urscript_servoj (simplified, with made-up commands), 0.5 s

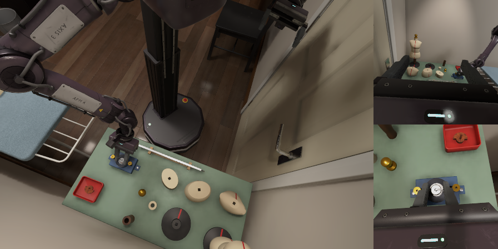R joints 1 74 -81 101 20 -57 -49, 226 -475 65, 30 -53 -79, -87 -50 0, 30. L joints -38 29 38 140 -65 31 -135, 326 149 483, 40 -91 -7, -91 -41 10, 110. Torso joints 930. Base. Camera 500 -417 886, -26 31 -92, 63 77 8
right: servoj([0.0152, 1.2837, -1.4082, 1.7589, 0.3494, -1.0024, -0.8630])
right: rq_move(185)
left: servoj([-0.6612, 0.5030, 0.6679, 2.4502, -1.1300, 0.5325, -2.3609])
left: rq_move(0)
set_torso([0.930])
set_base([0.000, 0.000, 0.0000])

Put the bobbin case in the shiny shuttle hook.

right: servoj([0.0088, 1.3676, -1.4020, 1.8681, 0.3559, -1.0326, -0.8636])
right: rq_move(179)
left: servoj([-0.6625, 0.5023, 0.6690, 2.4505, -1.1305, 0.5336, -2.3619])
set_base([0.000, 0.000, -0.0002])
